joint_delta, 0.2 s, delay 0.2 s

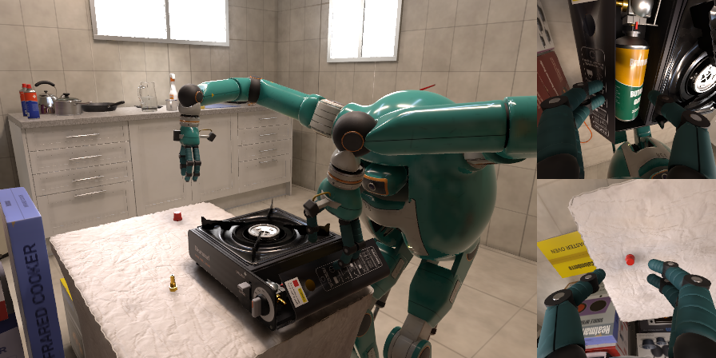R joints 132 110 -102 104 -79 82 120, 468 -472 890, 10 -2 -100, 18 98 0, 59, tips 0 -38 146, 12 38 146, -12 37 147. L joints 123 72 -86 106 -66 72 -34, 493 128 872, -7 -27 -96, -2 -96 27, 62, tips 0 39 145, 12 -40 146, -12 -39 147. Torso joints 348. Camera 999 571 1190, -61 -75 -27, -77 63 0

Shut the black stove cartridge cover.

R500500501500500500500501t500500500i500500500m500500500 L510437508489490491556498t500500500i500502500m500502500
